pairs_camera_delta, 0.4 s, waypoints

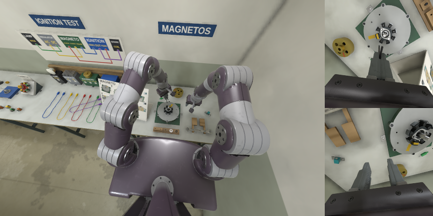R 210 -23 821, -2 29 96, -98 -20 4, 40. L 27 -83 833, 15 43 89, -81 57 -13, 3. Base. Camera 1688, 0 -50 -87

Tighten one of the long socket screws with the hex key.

R: position x=+31 y=+20 z=+5 rotation rx=-7.9 ry=+4.0 rz=+35.5 | L: position x=+0 y=+23 z=+7 rotation rx=-7.3 ry=-23.3 rz=-34.9 grip=-3 | base forward=+0 left=+0 turn_left=+0.0
